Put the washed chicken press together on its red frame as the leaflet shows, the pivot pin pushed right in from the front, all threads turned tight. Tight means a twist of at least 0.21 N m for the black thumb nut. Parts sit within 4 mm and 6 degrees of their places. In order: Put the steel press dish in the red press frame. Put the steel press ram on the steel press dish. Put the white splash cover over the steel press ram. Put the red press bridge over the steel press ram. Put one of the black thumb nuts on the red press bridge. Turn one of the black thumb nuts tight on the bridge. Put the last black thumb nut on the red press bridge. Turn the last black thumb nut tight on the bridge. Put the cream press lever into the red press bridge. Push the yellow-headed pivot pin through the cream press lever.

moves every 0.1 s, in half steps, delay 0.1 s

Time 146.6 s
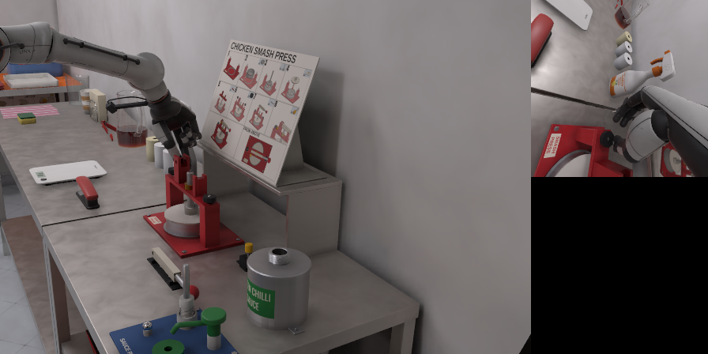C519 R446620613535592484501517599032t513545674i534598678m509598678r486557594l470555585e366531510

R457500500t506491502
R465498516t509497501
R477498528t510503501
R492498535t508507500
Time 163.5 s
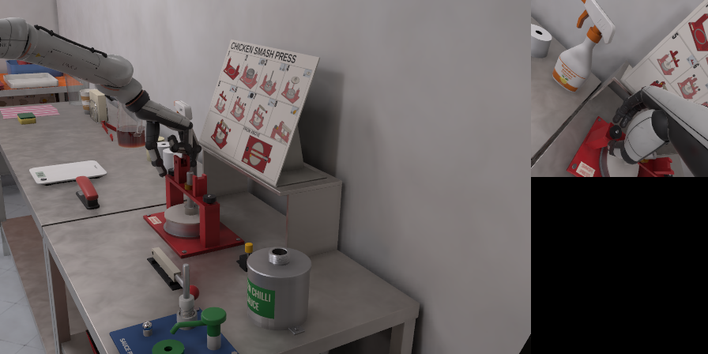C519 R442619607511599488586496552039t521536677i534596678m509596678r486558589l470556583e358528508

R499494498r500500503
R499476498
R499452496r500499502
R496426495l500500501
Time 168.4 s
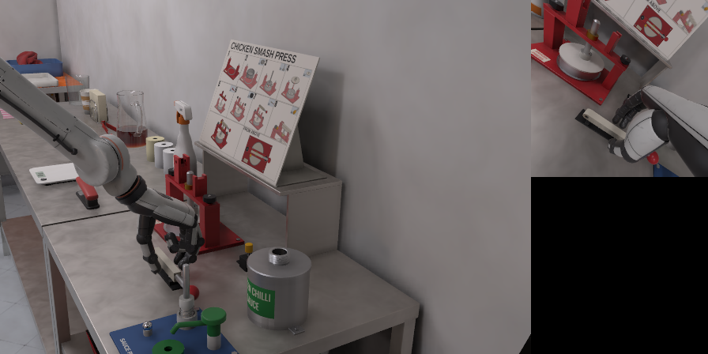C519 R452646522500600500586500552034t521539677i534594678m509594678r486558594l470556585e348518476

Rt500506500i500494500m500495500
Rt500506500i500494500m500495500
Rt500505500i500494500m500495500
Rt500505500i500494500m500495500
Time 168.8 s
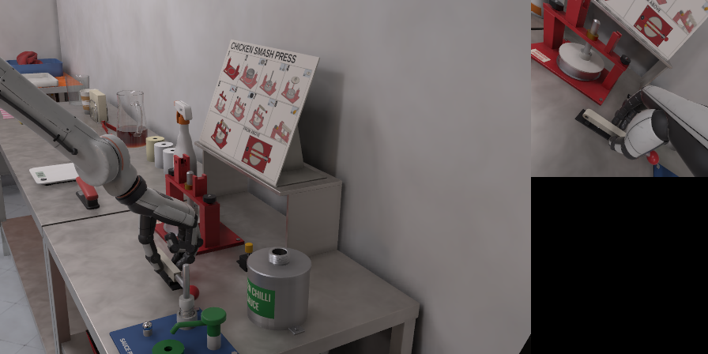C519 R452646522500600500586500552021t521546677i534587678m509588678r486558594l470556585e348518476

Rt500506500i500493500m500495500
Rt500501500i500499500m500495500
Rt500506498i499495498m500497499
Rt501518494i498490496m499493496r500500496l500500497
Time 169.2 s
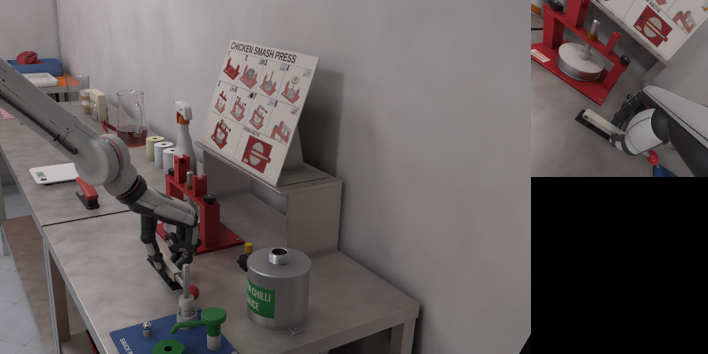C519 R452645522500600500586500552013t521549678i535583679m509583679r486558594l470556585e348518476

Rt503529490i497485495m499489494l501500496
Rt503532488i497483494m499487494r500500496
Rm499487494r500500496l501501496
Rr500500496
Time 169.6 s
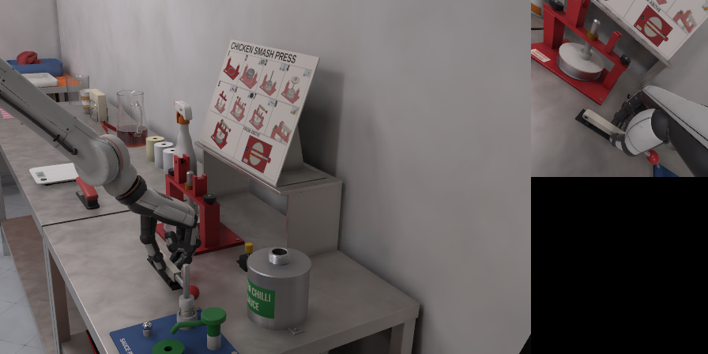C519 R452646522500600500586500552010t521551677i534582679m509582678r486557590l470556581e348518476

Ri496483494r500500496l501501497
Rr500501496l500501497
hold
R499496498t504531488r499501496l500501497
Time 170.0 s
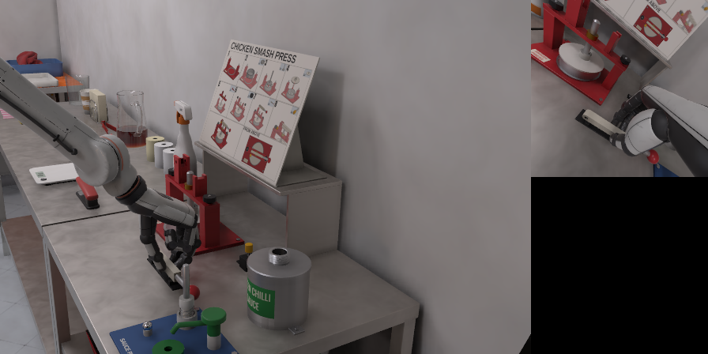C519 R452646522500600500586500552010t521551677i535582679m509582678r486558585l470557577e348518476

R499484498
R500468500r499501497l500501497
R501450508502500499500
R499436520r500502498l500501499
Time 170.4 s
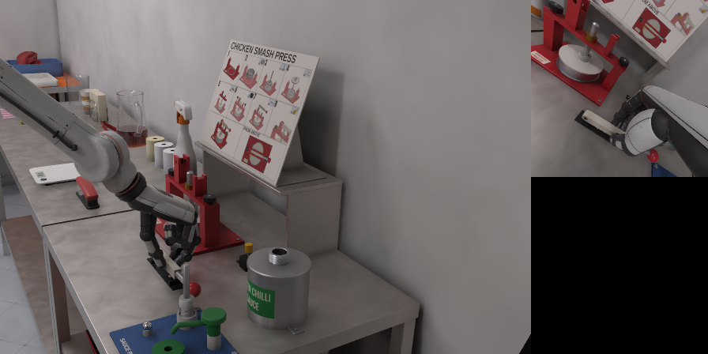C519 R452643522500600500586500552010t521551677i534581679m509583678r486558581l469558573e346518475

R501422534504500500500
R502414549508500499500
R502416559509500496500
R502420566509500496500
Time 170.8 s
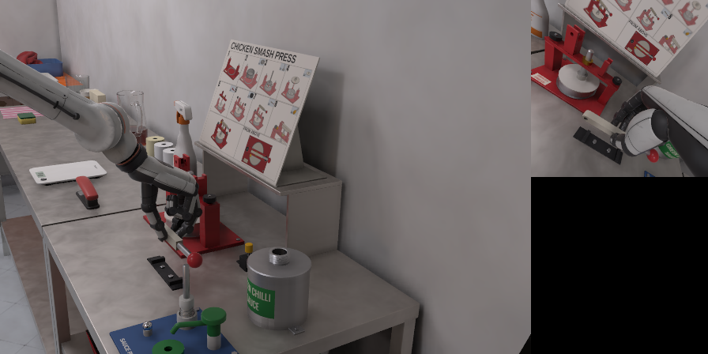C519 R452627529501600504586497551010t521551677i534581679m509583678r486560579l469559572e339518473

R504424569510502498500
R505430573510502498500
R507436579512500497500
R508442585512500497500
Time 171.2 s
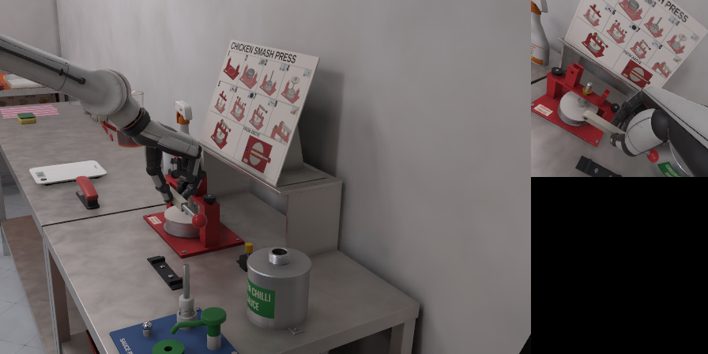C519 R453612545503599510586492550010t521551677i534581679m509583678r486560579l469559572e338517473

R512454585511500496500
R514468585511500496500
R515482576509500496500
R514494563509502496500
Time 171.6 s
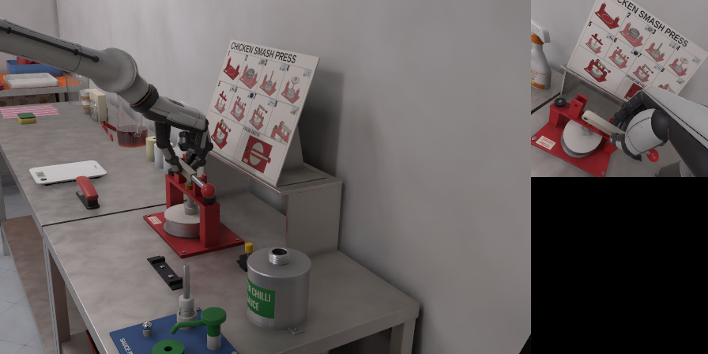C519 R456602564505598517586487549010t521551677i534581679m509583678r486560579l469559572e344518477

R511502543
R508502527506500498500
R505500513
R501498504
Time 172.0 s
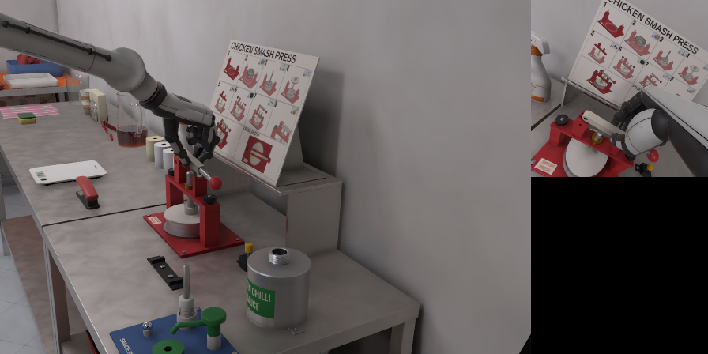C519 R459602576507598521586484548010t521551677i534581679m509583678r486560579l469559572e349519481

hold
hold
hold
hold
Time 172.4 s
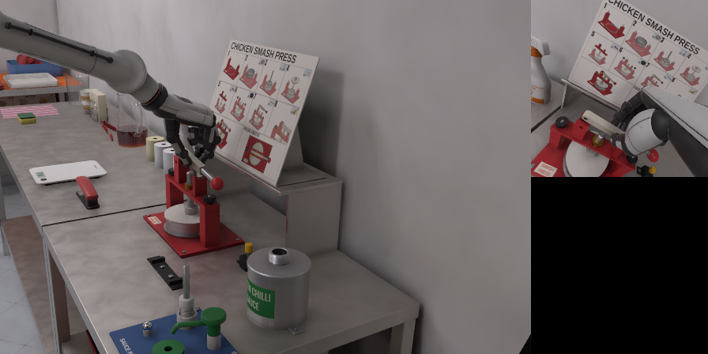C519 R459603577507597522586483548010t521551677i534581679m509583678r486560579l469559572e350519482

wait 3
R499494496
hold
hold
R499496496
hold
Rt506531488i496483493r499501500
R500502496502504499500
R500508496503506497500
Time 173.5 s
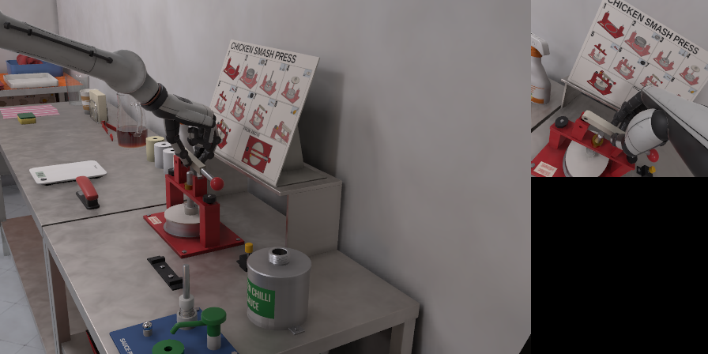C519 R459602576507597522586483548010t521551677i534581679m509583678r486560579l469559572e349519482

R496508495501506497500
R494504496
R497502497496502501500
R500502500491500504500
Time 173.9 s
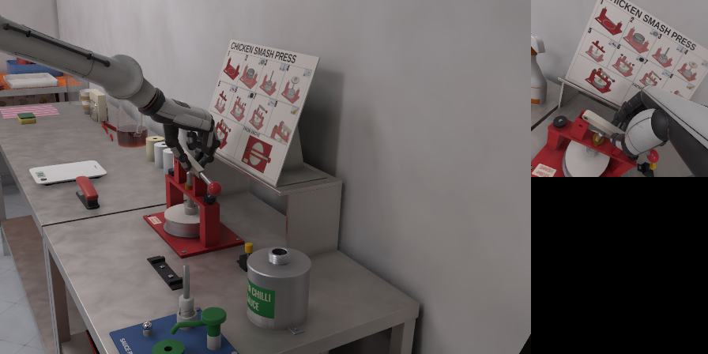C519 R459605576509597522588482544010t521551677i534581679m509583678r485561580l469560572e349519481

R501502502489500504500
R499502503488498507500
R500502504487498505500
R500502504486500503500
